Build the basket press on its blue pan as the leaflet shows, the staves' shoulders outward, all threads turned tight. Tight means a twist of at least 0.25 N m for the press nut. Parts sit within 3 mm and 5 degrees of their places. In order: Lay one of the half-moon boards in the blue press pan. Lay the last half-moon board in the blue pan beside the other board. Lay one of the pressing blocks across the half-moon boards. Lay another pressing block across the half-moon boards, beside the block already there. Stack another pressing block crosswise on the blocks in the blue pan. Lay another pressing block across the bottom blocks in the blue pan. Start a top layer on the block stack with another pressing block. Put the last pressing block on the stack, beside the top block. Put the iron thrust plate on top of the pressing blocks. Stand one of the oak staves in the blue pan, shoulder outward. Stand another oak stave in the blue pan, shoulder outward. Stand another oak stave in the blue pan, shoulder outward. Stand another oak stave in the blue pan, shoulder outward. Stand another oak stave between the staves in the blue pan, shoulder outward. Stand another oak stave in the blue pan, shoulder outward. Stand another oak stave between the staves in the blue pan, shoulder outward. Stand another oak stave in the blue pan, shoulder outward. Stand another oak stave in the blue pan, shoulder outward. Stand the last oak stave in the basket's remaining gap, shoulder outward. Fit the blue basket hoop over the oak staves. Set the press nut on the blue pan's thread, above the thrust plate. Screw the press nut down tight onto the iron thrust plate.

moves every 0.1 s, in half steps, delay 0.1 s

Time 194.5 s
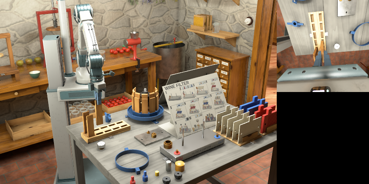C521 R444660640500600500553499416007e422552708

R550434577
R555446585
R559454590
R561456590
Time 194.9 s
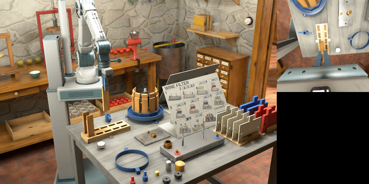C521 R454647655500600499554499416007e422544723

R561458590
R559458592
R559458590
R561458592
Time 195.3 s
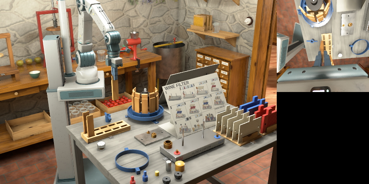C521 R466638673500600500554500416007e422539737

R561458590
R561458590
R559456590
R561456590
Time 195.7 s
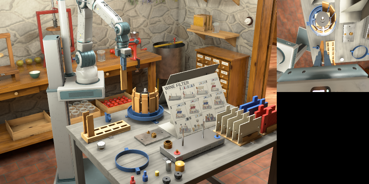C521 R478630691500600500554500416007e420537747

R561458590
R561462590
R559480588500500500500
R557512584
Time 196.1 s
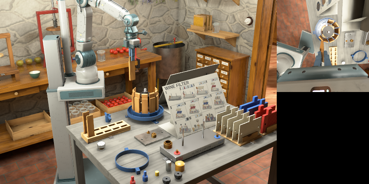C521 R490622710500600500554500416007e418536754

R544552567
R526588538
R509608515
R502616502
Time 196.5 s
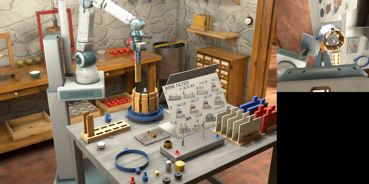C521 R498633721500600500554500416007e423537752

R500616500e547516449
R500616500
R500604498
R500588500
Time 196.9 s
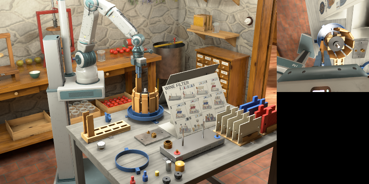C521 R498657721500600500553500415007e432540742

R500558500
R498528502
hold
R500498500
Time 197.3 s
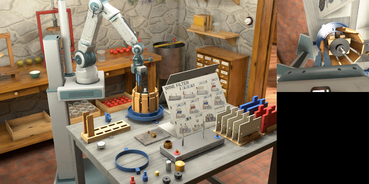C521 R498667721500600500553500415007e440543736

hold
hold
hold
R498512500
R498526498502500500500
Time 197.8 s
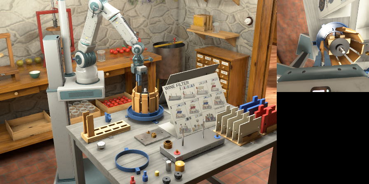C521 R498667721500600500553500415007e440543736

R498536498
R500536500
R500528502
R500518500
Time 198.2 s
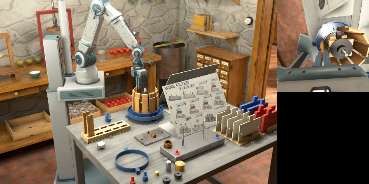C521 R498673721500600501553501415007e444545733

R500508500
hold
hold
R500502500500500500513
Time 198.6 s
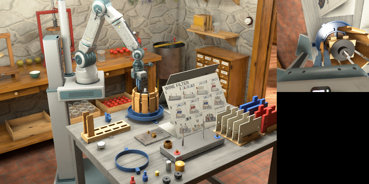C521 R498675721500600501553501415007e445546733

hold
hold
hold
R500486500
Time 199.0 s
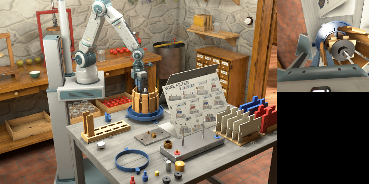C521 R498676721500600501553501415020e445546733

R500460500
R490438491
R475428475
R457438453
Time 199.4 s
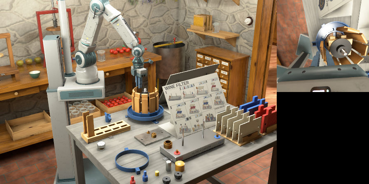C521 R497669721500600501553501416020e441544735

R438460432
R425482419502500500506
R419496413
R419502411
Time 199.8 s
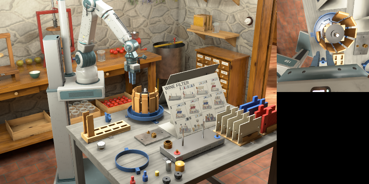C521 R486660709500600501554501416026e430540738

R421508413498500502500
R421512413
R421514413
R421514413
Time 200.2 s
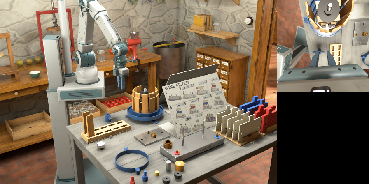C521 R470661691500600501554501416026e425540734

R421516413
R421516413
R421516413e473518448
R419516413
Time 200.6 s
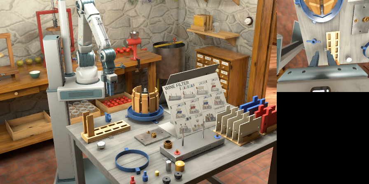C521 R454664673500600501554501416026e422542726

R419516413
R421516413
R423516413
R428516422
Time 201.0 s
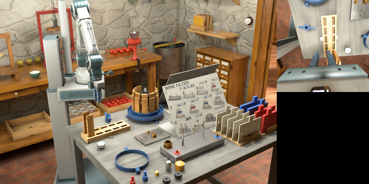C521 R438668656500600501554501416026e416547715

R440512434
R459508455
hold
R496500494
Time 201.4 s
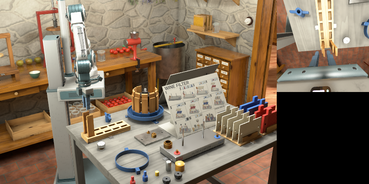C521 R426670642500600501554501416026e411552706

hold
R500500500
R500504500
R500518500
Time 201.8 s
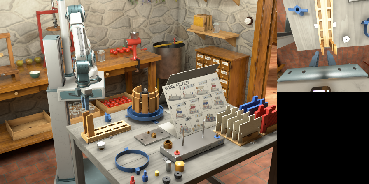C521 R426670641500600500554500416026e411552706

R498536498
R498546498
R500546500
R500534500
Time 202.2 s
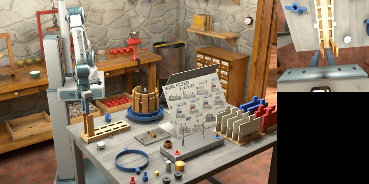C521 R425677641500600500554500416026e412556701

R500522500
R500510500
hold
hold
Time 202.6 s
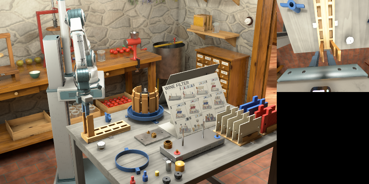C521 R425681641500600500554500416026e412557699

R500500500500500500474
hold
hold
hold
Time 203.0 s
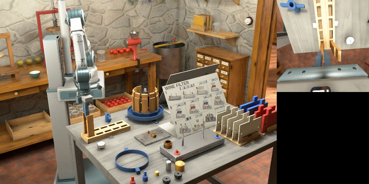C521 R425681641500600500554500416007e412557699

R500496500
R500474500
R500448500
R500428500
R504422504
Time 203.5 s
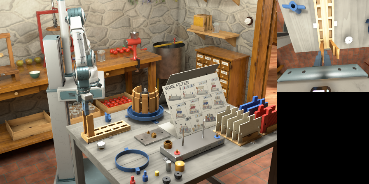C521 R425677641500600500554500416007e412555702

R521422519500506500500
R540424540500510500500
R561434560500512500500
R570444570500512500500
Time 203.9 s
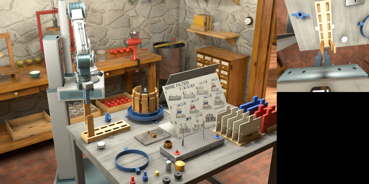C521 R429661645500600500551500414007e413548713

R576454577500512500500
R578456577500512500500
R579458579502512500500
R578458577502512498500
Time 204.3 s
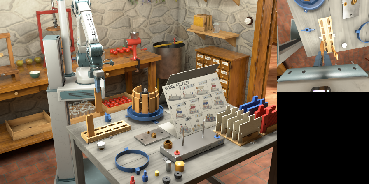C521 R444651659500600499543499410007e417541727

R578458577500512498500
R578458577500512500500
R580458577500510500500
R578458577502510500500
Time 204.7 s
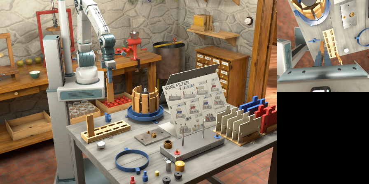C521 R459643675500600499535499407007e419538740

R578458577502512500500
R578458577500512500500
R580458577500512500500
R578458577500512498500
